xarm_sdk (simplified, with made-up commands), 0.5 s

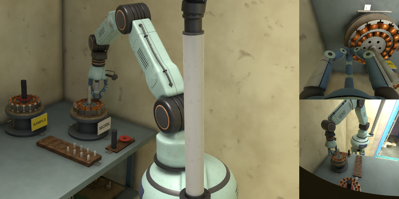R 335 -474 157, 1 -3 -100, 82 57 -1, 1, tips 0 -8 147, 6 4 145, -10 6 147. Base. Camera 6 1157 806, 5 -93 -37, -99 -8 7
arm.set_servo_cartesian([334.5, -473.6, 156.7, -179.1, 1.8, 124.8])
arm.set_gripper_position(9)
arm.move_thumb(0.0, -7.7, 147.3)
arm.move_index(5.6, 4.1, 145.3)
arm.move_middle(-10.1, 5.7, 146.6)
base.move(0.0, 0.0, 0.0)

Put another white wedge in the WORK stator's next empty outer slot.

arm.set_servo_cartesian([334.2, -474.4, 166.1, -181.7, 4.2, 133.4])
arm.set_gripper_position(65)
arm.move_thumb(0.0, -13.6, 147.4)
arm.move_index(11.0, 6.8, 145.4)
arm.move_middle(-15.1, 8.7, 146.6)
